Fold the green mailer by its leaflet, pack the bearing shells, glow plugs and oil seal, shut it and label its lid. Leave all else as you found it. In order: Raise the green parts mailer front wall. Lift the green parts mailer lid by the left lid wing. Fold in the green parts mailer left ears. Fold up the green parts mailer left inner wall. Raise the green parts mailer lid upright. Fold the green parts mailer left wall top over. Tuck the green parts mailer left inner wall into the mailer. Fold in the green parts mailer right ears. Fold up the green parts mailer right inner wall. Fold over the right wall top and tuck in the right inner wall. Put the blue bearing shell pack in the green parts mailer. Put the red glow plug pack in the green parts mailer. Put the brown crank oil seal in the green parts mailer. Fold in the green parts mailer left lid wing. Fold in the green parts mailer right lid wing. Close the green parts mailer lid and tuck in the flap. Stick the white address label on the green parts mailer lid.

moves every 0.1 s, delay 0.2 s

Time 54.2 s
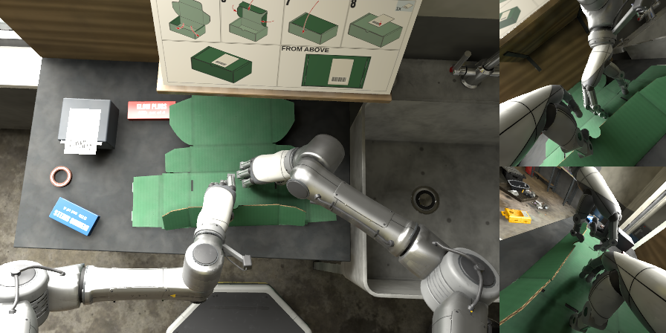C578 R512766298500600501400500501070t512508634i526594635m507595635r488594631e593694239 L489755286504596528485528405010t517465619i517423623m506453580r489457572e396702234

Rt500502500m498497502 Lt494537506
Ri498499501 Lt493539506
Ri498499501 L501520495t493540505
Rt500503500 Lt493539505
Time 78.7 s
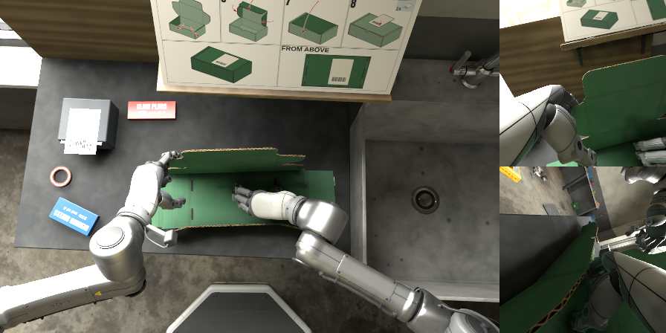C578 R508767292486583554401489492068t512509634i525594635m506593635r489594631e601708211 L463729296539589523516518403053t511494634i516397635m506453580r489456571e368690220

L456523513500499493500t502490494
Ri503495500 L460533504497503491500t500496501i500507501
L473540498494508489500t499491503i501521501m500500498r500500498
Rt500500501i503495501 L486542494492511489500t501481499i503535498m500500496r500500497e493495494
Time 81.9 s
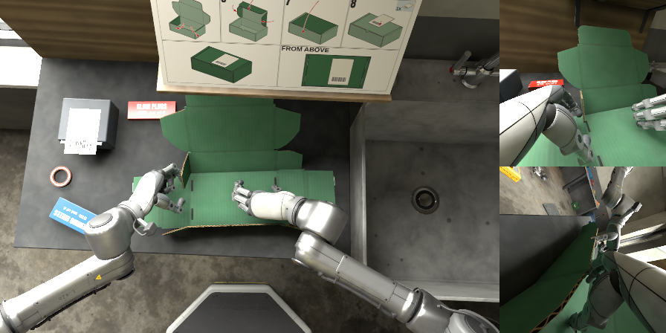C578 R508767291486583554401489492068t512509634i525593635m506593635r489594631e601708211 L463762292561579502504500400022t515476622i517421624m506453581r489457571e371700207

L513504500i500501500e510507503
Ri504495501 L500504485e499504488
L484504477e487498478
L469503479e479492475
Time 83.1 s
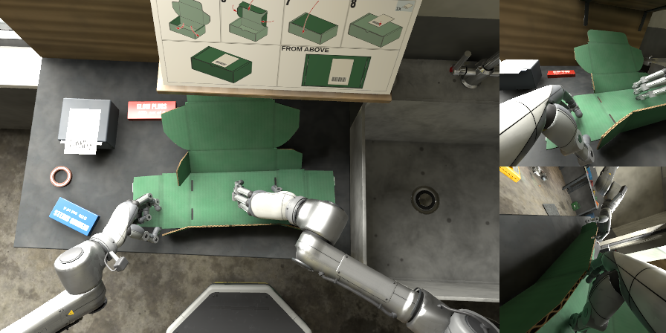C578 R508766291486583554401489492068t512509633i525593636m506593635r489594631e601708211 L446766273561579502503500400022t515476622i517423623m506453581r489457571e361696186

Rt500500501 L519502507e510510512
L510502518e507505519
L504501524e505501524
L505500527e505500526
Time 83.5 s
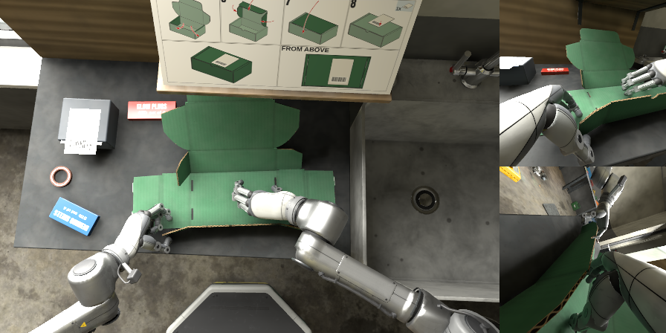C578 R508767292486583554401489492068t512509633i525593635m506593635r489594631e601708211 L454767270561579502503500400022t515476622i517423623m506453581r489457571e365701184

L508500527e507501527
L512499526e509503526
L517498522e512505523
L522498516e514506520
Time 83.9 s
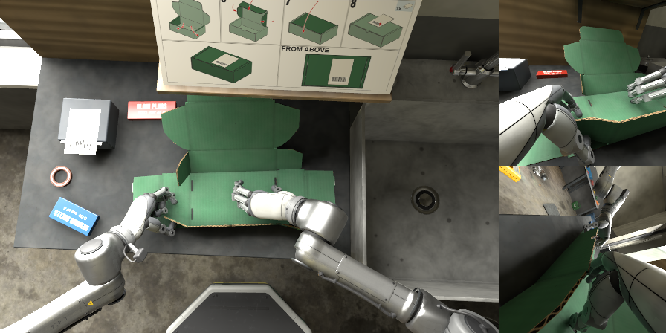C578 R508767291486583554401489492068t512509634i525593635m506593635r489594631e601708211 L456768281562579502503500400023t515477622i517423623m506453581r489457571e368701195

L525497510t500498500e515508515
L528497504t500498500e517510510
L527498498t500498500e515511505
L522498494e512509501
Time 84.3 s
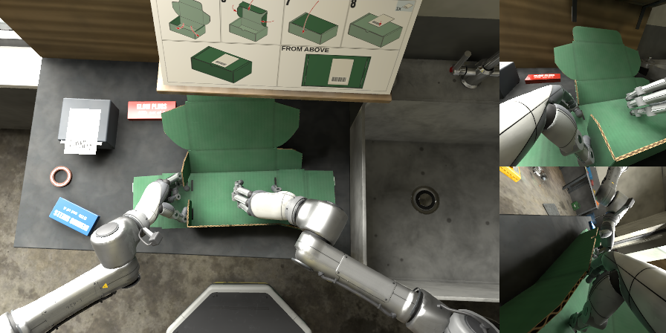C578 R508767292486583554401489492068t512509634i525593635m506593635r489594631e601708211 L465767288561579502503500400023t515477622i517423623m506453581r489457571e374704203

L515499493e508507499
Ri503495501 L507499496i500499500
hold
Lt500501500
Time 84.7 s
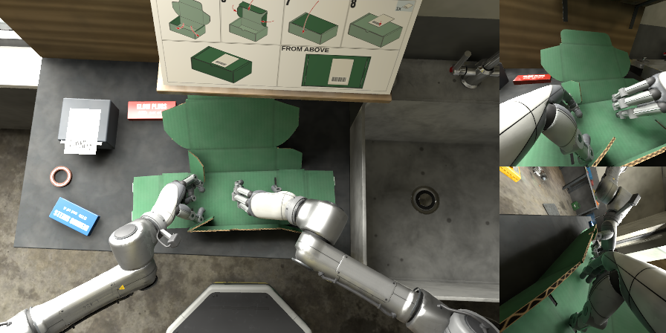C578 R508767292486583554401489492068t512509634i525593635m506593635r489594631e601708211 L473767286561579502503500400020t516475622i517423623m506453581r489457571e378707204

Lt500502500
hold
L502497501504499502500
L505492503510498506500
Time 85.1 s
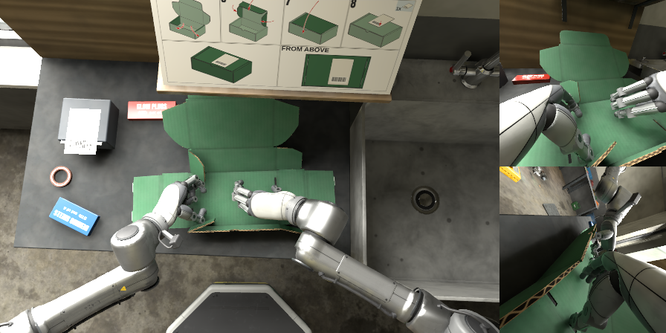C578 R508766291486583554401489492068t512509634i525593636m506593635r489594631e601708211 L474767286561579502503500400021t516475622i517422623m506453581r489457571e379708204

L507487504513498510500t500502501
L507484504513499511500
L506479503510499513500
Rt500500499 L506473499506499515500e501495517
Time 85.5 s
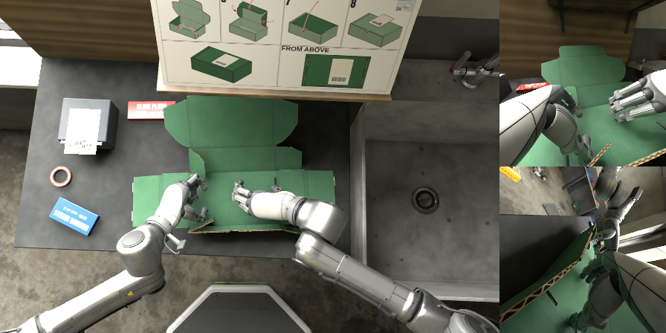C578 R508766291486583554401489492068t512509634i525593636m506593635r489594631e601708211 L475764288555583513505512401022t515476622i517422623m506453581r489457571e382711200

Ri504495500 L505471495503500517500
L504472490500500518500
L504480478499500518500t500500499
L504489464499500519500e509504506
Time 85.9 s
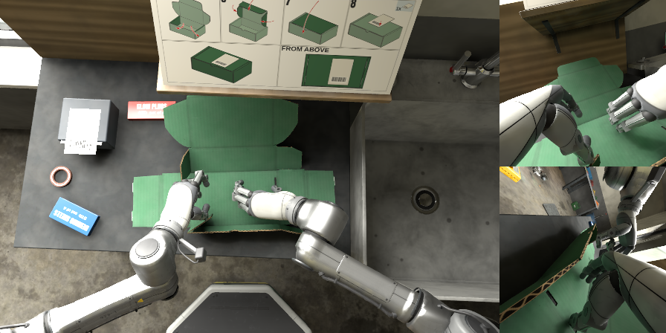C578 R508766291486583554401489492068t512509633i525593636m506593635r489594631e601708211 L477753288537590523501524403023t515477623i517422623m506453581r489457571e384710205

R502508499500500496500t500500501 L504500457498500518500e513509499
R502508499 L505509457498500517500e516512493
L504518469499500512500e514510491
L501525486499500506500e507506493
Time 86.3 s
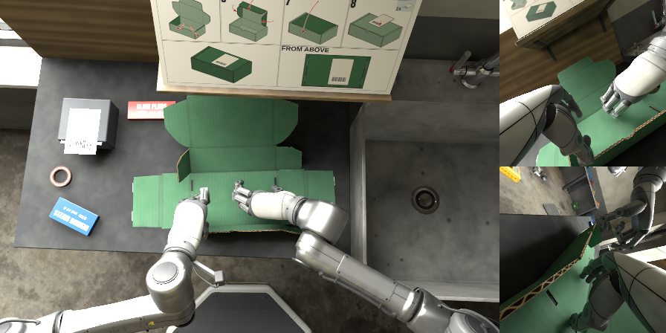C578 R508767292486583554401489492068t512509633i525593635m506593635r489594631e601708211 L477748275512597522496523403023t515477622i517422623m506453581r489457571e387712208

Ri503495501 L500521500
Rt500499500 L499510508
L499502512
L499500513
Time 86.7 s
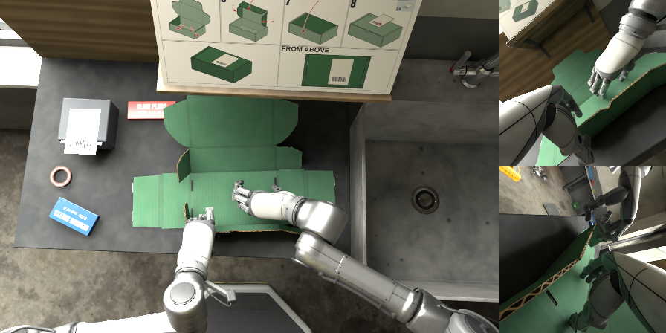C578 R508766292486583554401489492068t512509634i525593635m506593635r489594631e601708211 L478757267502598521493521403023t515477622i517422623m506453581r489457571e391715205

L499500514
L499499513
L499499509t500499500
hold
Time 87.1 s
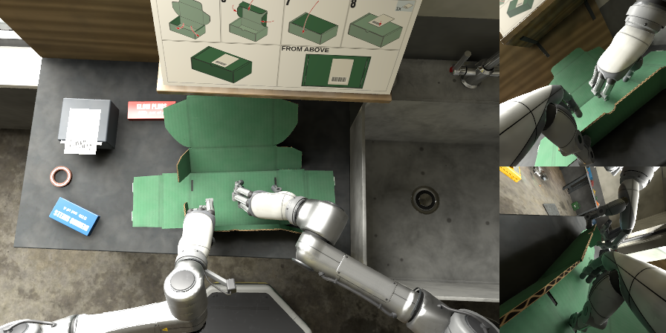C578 R508766291486583554401489492068t512509634i525593636m506593635r489594631e601708211 L477758273501598521493521402023t515477622i517422623m506453581r489457571e392714208

L500500501
hold
hold
L500494496t500498501e498498502
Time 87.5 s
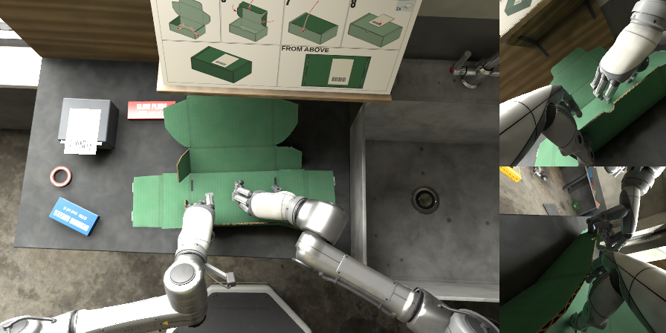C578 R508766291486583554401489492068t512509634i525593636m506593635r489594631e601708211 L477758275502598521493521402023t515477622i517422623m506453581r489457571e392714209

L500484488e497498500
L494475490500503500500t500499500e487493501
L484471499499508499500t500501499e472482506
L474477508498513497500e457469508
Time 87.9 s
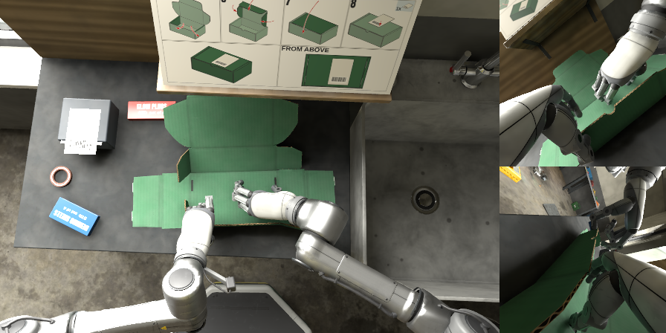C578 R508766291486583554401489492068t512509634i525593636m506593635r489594631e601708211 L477753272502598521493521403021t515475623i517422623m506453581r489457571e391713209

Ri504494500 L466488512497516496500t500501500e448458505
Rt500499499 L462494513497518496500e446451501
L462496514497519495500e450448500
L462497514497518495500e456447501
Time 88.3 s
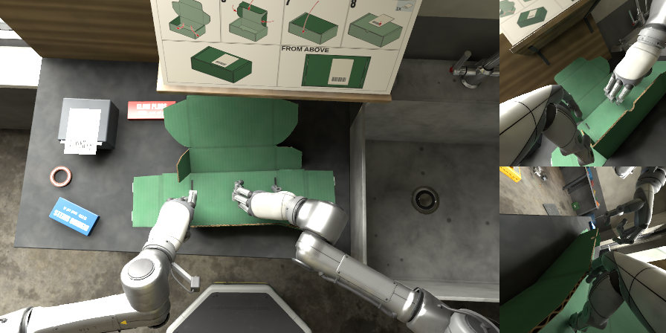C578 R508766292486583554401489492068t512509634i525593635m506593635r489594631e601708211 L466745276509598517475519405023t515476622i517422623m506453581r489457571e375702211

L462496514497518495500e462446502
Rt500500501 L462496514497519495500e470446505
Rt500501501i503496500 L462497514497519495500e477447510
L466499512499518496500e485452515
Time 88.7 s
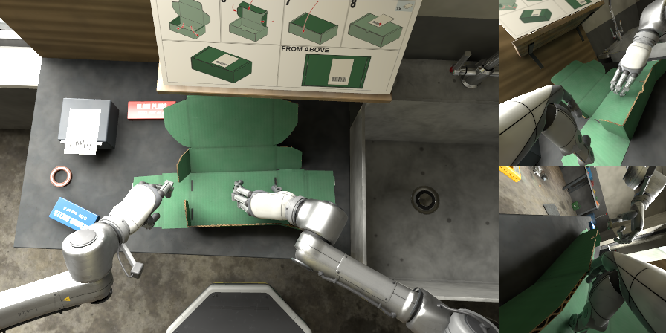C578 R507766292486583554401489492069t512508633i525593635m506593635r489594631e601708211 L451744282519598509451517415023t515476622i517422623m506453581r489457571e357680212

L474503509500518497500
L482508506501519498500
L488511503503519499500
Ri504496501 L492513501504518500500
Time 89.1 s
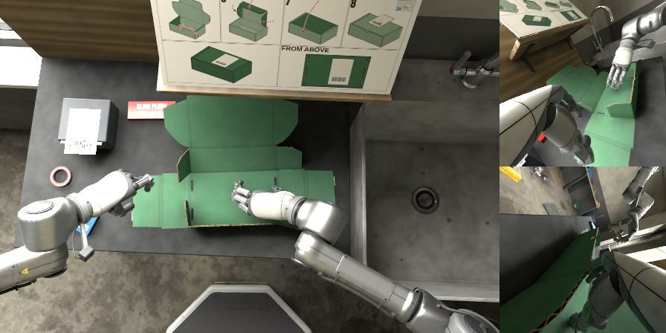C578 R507767292486583554401489492068t512508634i525593635m506593635r489594631e601708211 L438745286525597502430519431023t515476622i517422623m506453581r489457571e350660218

L494515500504518500500
L495515500504518500500
L495515500505518501500
L495515499505519501500
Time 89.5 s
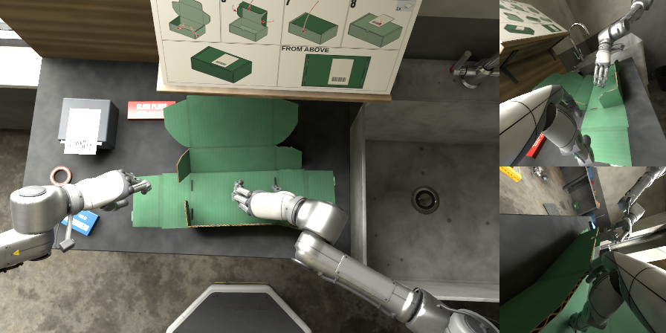C578 R508766292486583554401489492068t512509634i525593635m506593635r489594631e601708211 L435751286526597502415524454023t515476622i517422623m506453581r489457571e353654227

L496515499504519501500
L496515499504518501500
L495515500504518500500
L497511500503513500500
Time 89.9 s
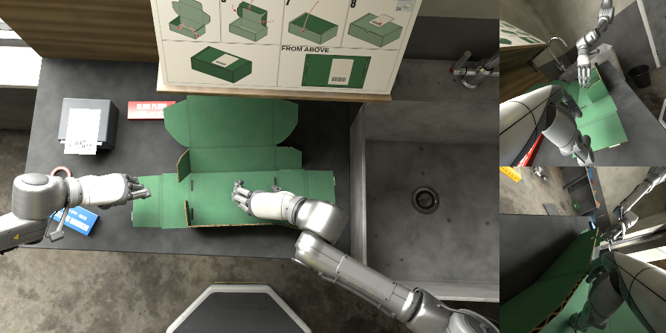C578 R508766292486583554401489492068t512509634i525593635m506593635r489594631e601708211 L433757286526597502406525477023t515476622i517422623m506453581r489457571e358654235

Ri503496501 L499505500501506501500
hold
hold
L501499500500500500500
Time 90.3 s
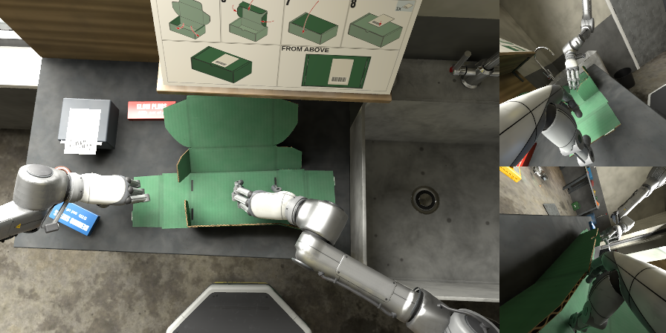C578 R508766292486583554401489492068t512509634i525593635m506593635r489594631e601708211 L431761286526597501403526497023t515476622i517422623m506453581r489457571e362657239

Rt500500499i504496501
L501502499
L503510498
L505518498
Rt500500501i504496500 L506518499
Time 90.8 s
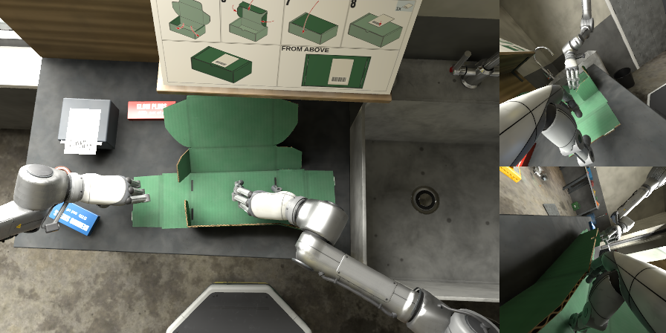C578 R508766291486583554401489491068t512509633i525593636m506593635r489594631e601708211 L431762286526597501403526497023t515476622i517422623m506453581r489457571e362657239

L505513500
L505506500
L506502499
L507502499
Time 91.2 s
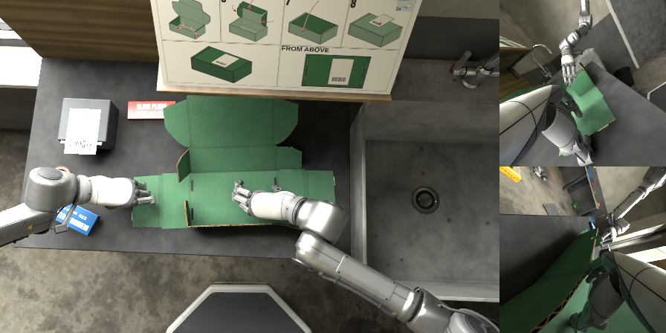C578 R508766291486583554401489491068t512509634i525593636m506593635r489594631e601708211 L433768286526597501403526497022t515476622i517422623m506453581r489457571e365663240

Ri504497500 L508502499
hold
Lt501495501
L504499499t501494501
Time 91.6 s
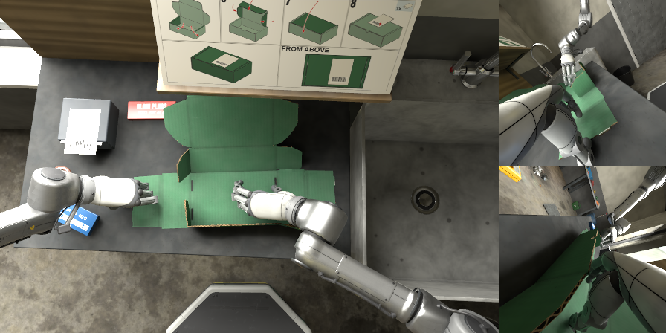C578 R507766291486583554401489492068t512508634i525592635m506593635r489594631e601708211 L435768286525597501403525496027t515481622i517422623m506453581r489457571e365663240

L504495499t501493501
L505491500t501492500
L506486500500500501500t502490499
Rt500500499 L510482500500501507500t502489499
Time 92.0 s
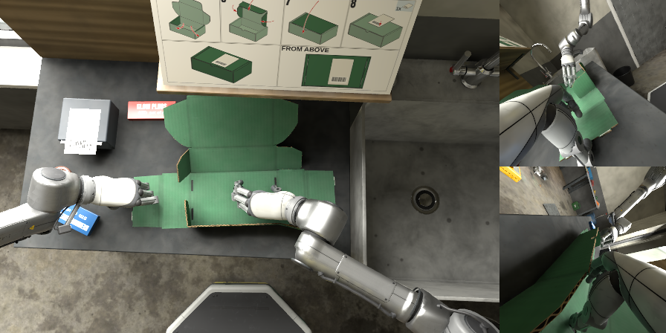C578 R507766292486583554401489492068t512508634i525593635m506593635r489594631e601708211 L435768286525597501403525496028t514481623i517422623m506453581r489457571e365662240

Ri504498501 L516480500499501512500t502488498
L521480501499501515500t502487498
Rt500501500 L524483501499500515500t503486497
L524486501499500516500t500499499
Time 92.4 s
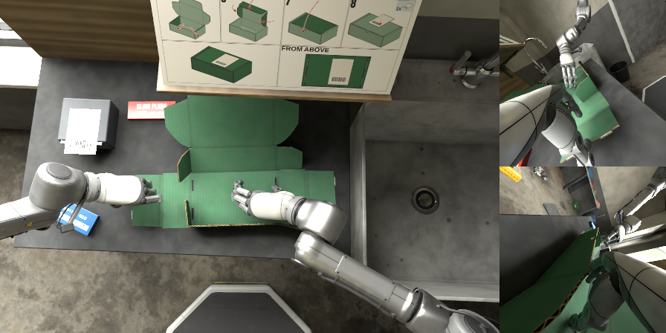C578 R507766291487583554401489492068t512508633i525592635m506593635r489594631e601708211 L437761286515599501401515496028t514482624i517422623m506453581r489457571e365653244

L524489500499500516500t499505500
L525494501499500516500t499507501
L522497501499500514500
L513498501499500509500
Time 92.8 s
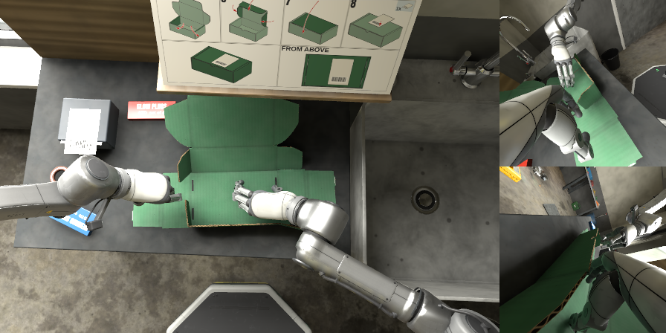C578 R508766292486583554401489492068t512509633i525593636m506593635r489594631e601708211 L448756286490599500401490496019t516473622i517422623m506453581r489457571e378638259

L502499500499501502500
L489499498500501493500
L478498498501500486500
Rt500499501 L471498498501500482500
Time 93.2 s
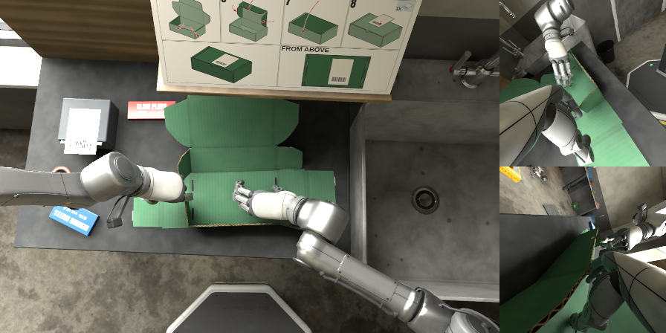C578 R508767292486583554401489491068t512509633i525594636m506593635r489594631e601708211 L452755286481598499402481497022t515476622i517422623m506453581r489457571e392630268

L470497498501500482500
L470491499501500482500
L472486499501500482500
Ri504499500 L477484499501499482500
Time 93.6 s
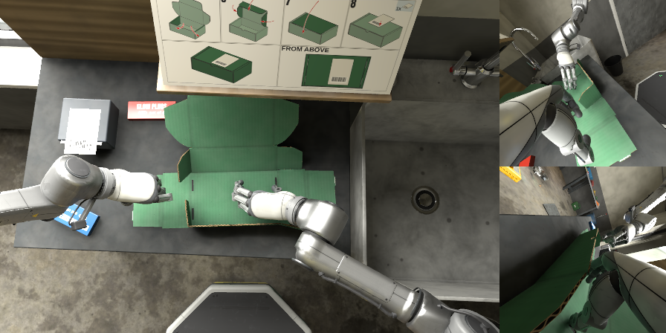C578 R508766291486583554401489492068t512508634i525592636m506593635r489594631e602708211 L441754286505600500400505497022t515476622i517422623m506453581r489457571e371641253

L484485498501499482500
L491489499501500482500
L496492499501500482500
L499494499502500482500
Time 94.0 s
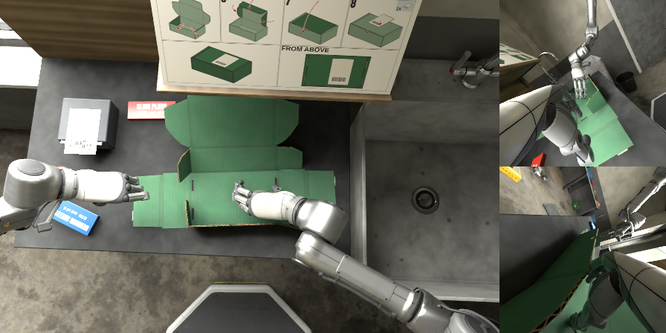C578 R508766292486583554401489492068t512508634i525593635m506593635r489594631e601708211 L433747285530595501405530496022t515476622i517422623m506453581r489457571e358647238

L500495499502500484500
Rt500500499 L500497500501500490500
hold
hold
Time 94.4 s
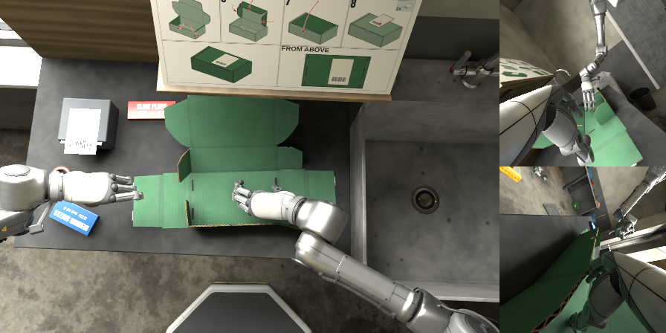C578 R508766292486583554401489492068t512508634i525593635m506593635r489594631e601708211 L434744285552586502414552498022t515476622i517422623m506453581r489457571e356655232

Ri503499501
L501502499500500501500
L500512500500500505500
Ri504499501 L500523500499500510500
L500532501499500513500
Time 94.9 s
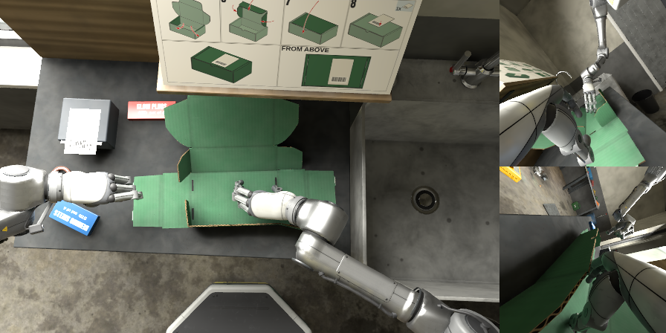C578 R508766291486583554401489492068t512508633i525593635m506593635r489594631e601708211 L434745285552585502415552498022t515476622i517422623m506453581r489457571e357657232

L500537501499500515500
Ri504500500 L500536500500500515500
L501530500500500512500e512505512
L503522500500500507500
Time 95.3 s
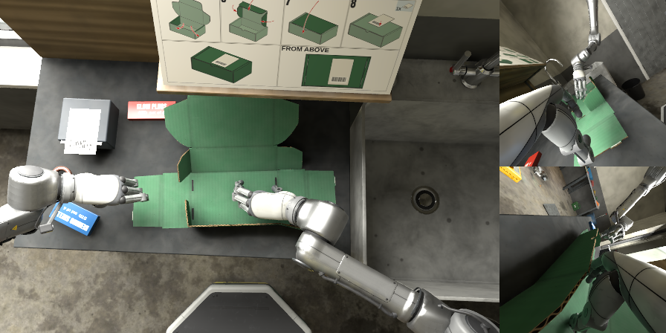C578 R508766291486583554401489491068t512508633i525593636m506593635r489594631e602708211 L433756286540592501408540497022t515476622i517422623m506453581r489457571e361660236

Rt500500501 L503515500
L502507499
hold
hold
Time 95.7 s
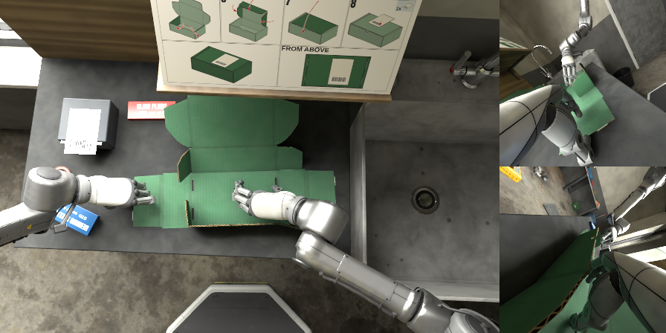C578 R508767292486583554401489491068t512509634i525593635m506593635r489594631e601708211 L433768286526596501404526497022t515476622i517422623m506453581r489457571e365663240

Lt500501501
hold
L501502499500500500500
hold
Ri504499501 Lt500502502
Rt500500499 L502502499
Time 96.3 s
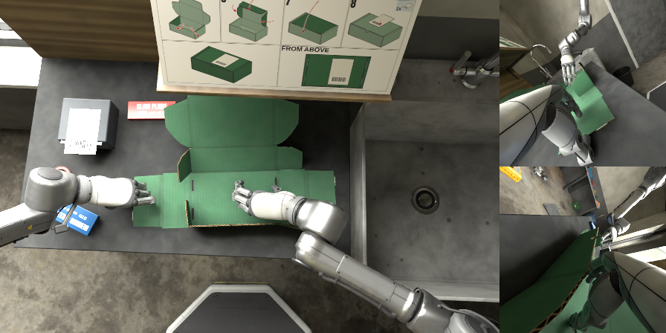C578 R508767291486583554401489492068t512509634i525593635m506593635r489594631e601708211 L433769286525597501403525497022t515475621i517422623m506453581r489457571e365663240

L503502499
L505502500
Ri505500501 L506502500
L507503499
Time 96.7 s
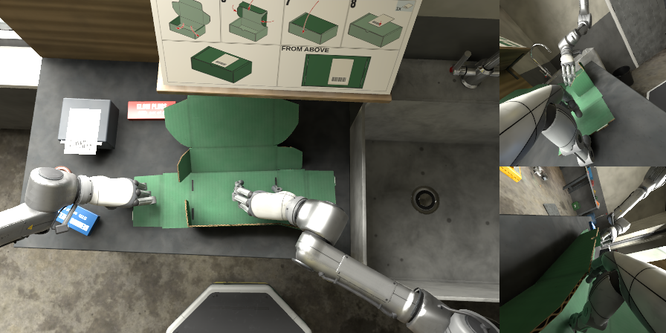C578 R508766291486583554401489492068t512509634i525593636m506593635r489594631e601708211 L433768286525597501403525497023t515477622i517422623m506453581r489457571e365663240

L507503499500500499500
L507503499
Lt501497501
Ri505501500 L505503500t501495501
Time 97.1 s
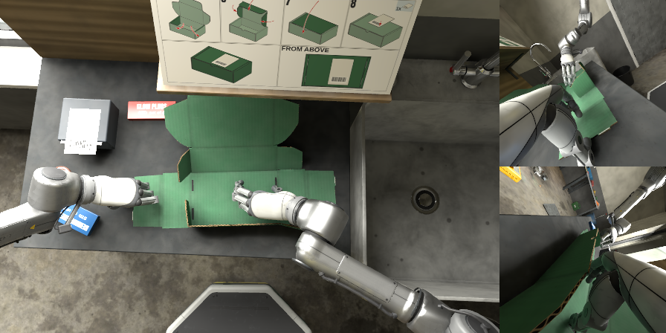C578 R508766291486583554401489492068t512509633i525592636m506593635r489594631e601708211 L435768286524597501403524497027t515480622i517422623m506453581r489457571e365663241

L505500500t501494501
L505496499t501493501
Ri505501500 L505492499t501491500
L505488500t502490499
L505490500t502488498
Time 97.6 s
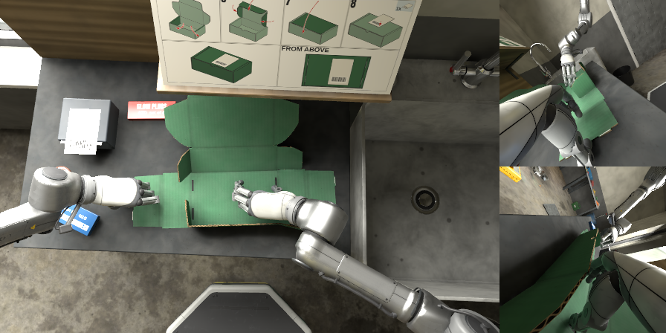C578 R508766291486583554401489492068t512509633i525592636m506593635r489594631e601708211 L435768286524597501403524496028t514482624i517422623m506453581r489457571e365662241

Ri504501500 Lt502487498
Lt503486498
Lt503485497
Rt500500501i504502501 Lt503485497
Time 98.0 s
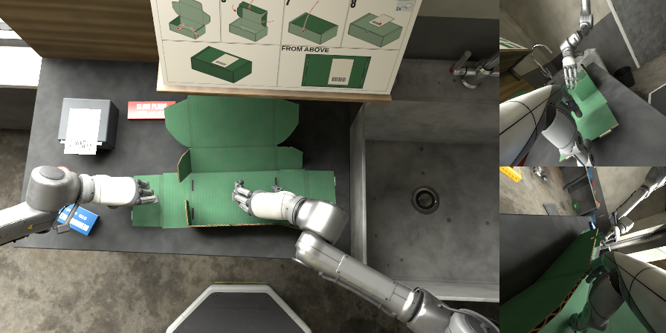C578 R508766292486583554401489492068t512509633i525593635m506593635r489594631e601708211 L436765286525597502403525496028t514482624i517422623m506453581r489457571e364660240

Lt503484496
Lt503484496
Lt503483496
hold
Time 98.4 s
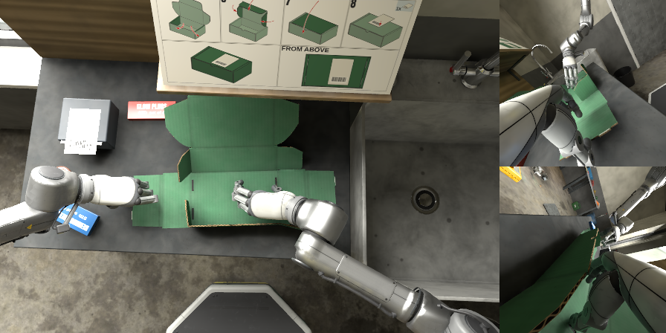C578 R508766292486583554401489492068t512508634i525592635m506593635r489594631e601708211 L435765286525597502403525496027t515480623i517422623m506453581r489457571e364660240

Lt503483496
L508497499500501501500t503483496
Ri504503500 L510493499499501504500t503482496
L512490499499500507500t503482497
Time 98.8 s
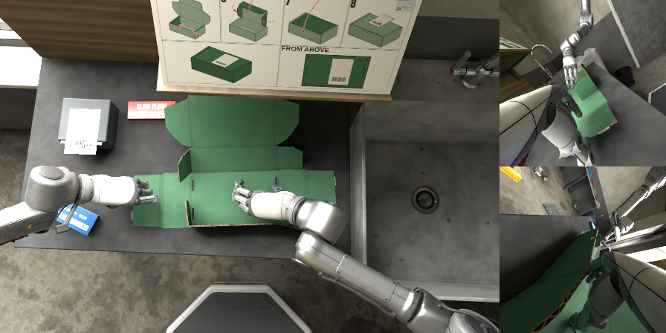C578 R508766292486583554401489492068t512508634i525592635m506593635r489594631e602708211 L435765286525597502403525496025t515479622i517422623m506453581r489457571e364660240

Ri504504500 L515488500499500508500
Ri504505500 L518487500499501510500
Rt500502499i504506500 L521486500499502511500
Ri505507501 L525488500499501513500t503483497
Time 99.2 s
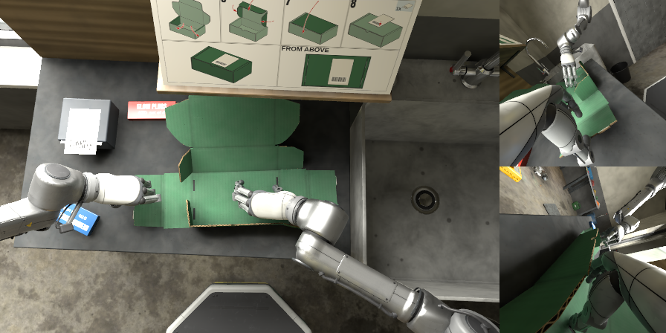C578 R508766292487583554401489492069t511507634i525591635m506593635r489594631e602708211 L437761286515599501401515495023t515477622i517422623m506453581r489457571e365653244

Rt501503499 L529491500499501514500t503483498
Ri505507501 L531495500498501515500
Ri505507500 L531500500498501515500
Ri505507500 L522504499499500512500t501493501
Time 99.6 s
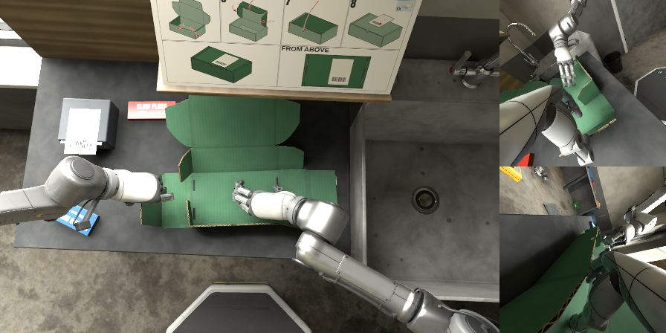C578 R508766291487583554401490492068t512507633i525591635m506593635r489594631e602707211 L444755287495600501400496496020t516474620i517422623m506453581r489457571e375639257

Rt500502501 L509503498500500506500t500501503
L495501497500500497500t499507504
L482500497500500489500t498509504
L473501497500500484500t498511504
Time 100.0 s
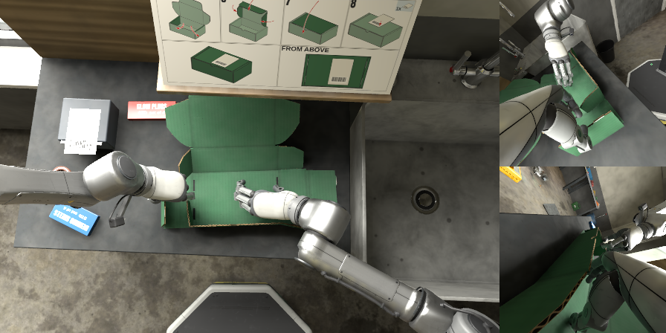C578 R509767292486583554401489491067t512510633i525594635m506593635r489594631e602708211 L453755287479598500402479497007t518460619i517422623m506453581r489457571e393630269

Rt500500501 L469502497501500482500t498512504
L469499497501500482500t498511503
Rt500501500 L470491499501500482500t499508501
L474485499501500482500t500503499
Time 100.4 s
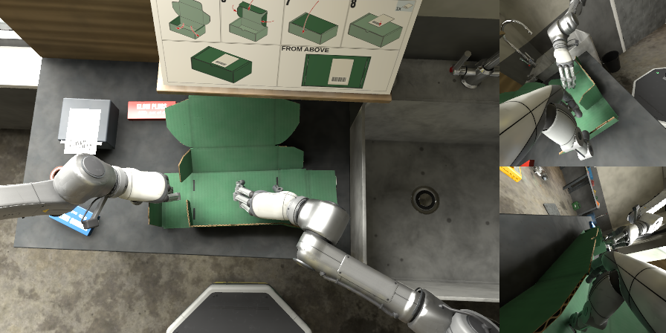C578 R508766292486583554401489492068t512509634i525592636m506593635r489594631e602708211 L445754286498600500400498497018t516471622i517422623m506453581r489457571e374639256

Ri505507500 L479484498501500482500t500500499
L486486498501499482500
Ri505507500 L493489499501499481500
Ri505508500 L497493500501500482500
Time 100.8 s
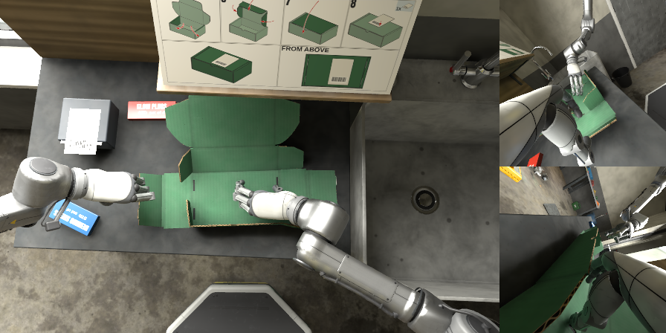C578 R508766292486583554401489492068t512509634i525592635m506593635r489594631e602708211 L435749286523597501403523497024t515478623i517422623m506453581r489457571e360647240

L499494499501500482500t500499500
L500495499501500486500
Rt500501499 L500498500501500492500
hold
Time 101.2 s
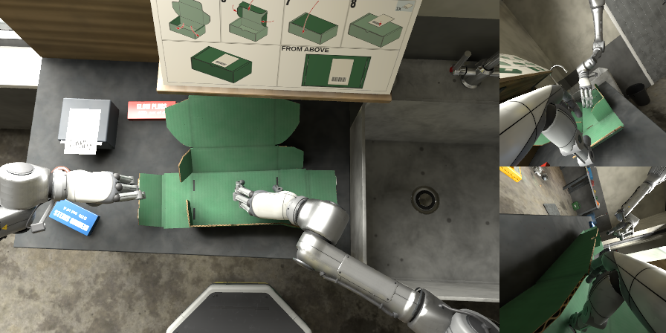C578 R508766292486583554401489492068t512509634i525592635m506593635r489594631e602707211 L434745286547588501412547497023t515477623i517422623m506453581r489457571e357654233

Ri505509500 L500499500
hold
hold
hold
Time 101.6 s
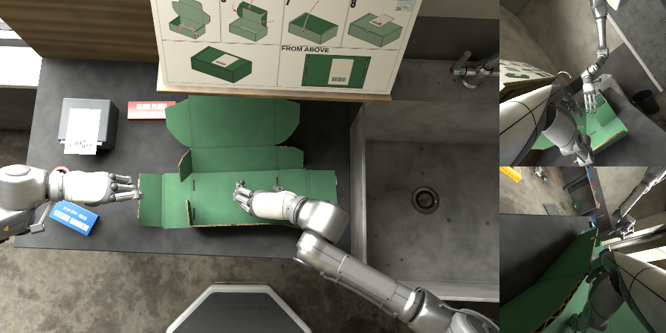C578 R508766292486583554401489491068t512509633i525592636m506593635r489594631e602707211 L434744286553585502415553498023t515476623i517422623m506453581r489457571e357657232

Rt500501501 Lt499502503i500496505m500500504r500500501
Lt497511509i501485511m499499521r500502514
Lt495524511i502474511m499477544r499492540
Lt495528507i507473506m500442548r497452557
Ri505510499 Lt496522501m501439531r499433544
Lt498512499i504493499r501443518
